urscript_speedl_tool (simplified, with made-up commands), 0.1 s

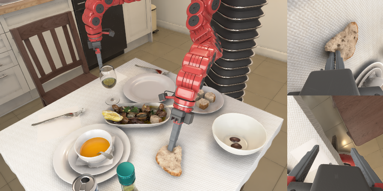R -259 591 1057, 0 100 0, -20 0 98, 80. L 57 622 518, -28 87 -41, -49 -50 -71, 2. Camera 641, -4 61 79, 100 6 0

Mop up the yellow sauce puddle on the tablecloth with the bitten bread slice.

right: speedl(in_tool([0.000, 0.000, 0.000, 0.00, 0.00, 0.00]), a=5)
right: rq_move(0)
left: speedl(in_tool([0.018, -0.026, -0.008, 0.00, 0.00, 0.00]), a=5)
left: rq_move(237)
